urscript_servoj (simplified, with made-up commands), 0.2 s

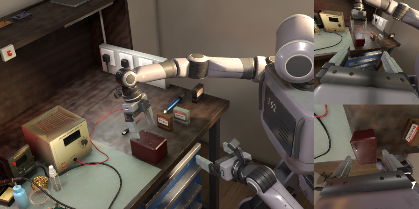R joints 97 15 -86 35 -77 104 66, 578 -187 114, -17 18 -97, -67 -74 -2, 90. L joints 36 54 -25 131 -86 46 -16, 398 100 186, 35 -91 -25, -93 -35 -2, 94. Torso joints 304. Camera 676 1004 1001, -11 -83 -55, -98 18 -8
right: servoj([1.6974, 0.2559, -1.5031, 0.6111, -1.3400, 1.8208, 1.1458])
right: rq_move(11)
left: servoj([0.6255, 0.9387, -0.4339, 2.2917, -1.5031, 0.8096, -0.2738])
left: rq_move(0)
set_torso([0.304])

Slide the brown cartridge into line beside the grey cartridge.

right: servoj([1.7232, 0.3318, -1.4981, 0.7324, -1.3516, 1.8188, 1.0910])
right: rq_move(22)
left: servoj([0.7991, 0.7714, -0.6367, 2.2525, -1.8541, 0.9054, 0.0369])
set_torso([0.303])
